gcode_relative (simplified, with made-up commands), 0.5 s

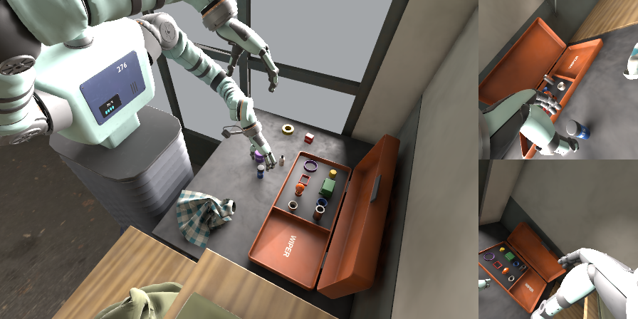R 471 57 1227, 0 0 -100, 100 0 0, 81, tips 13 -10 103, 18 89 104, 3 90 105. L 458 164 826, 0 0 -100, -97 26 0, 57, tips 12 -5 104, 18 -74 106, 4 -74 105. Base. Camera 677 -357 1527, -32 55 -77, 88 47 -3

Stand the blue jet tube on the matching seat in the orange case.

T2 G91 G1 X0.2 Y0.3 Z-26.4 A0.7 B0.0 C0.0 S38.6
T2 M100 (thumb) 0.1 -5.8 0.0
T2 M100 (index) -0.7 8.0 -0.7
T2 M100 (middle) 0.0 7.2 0.1
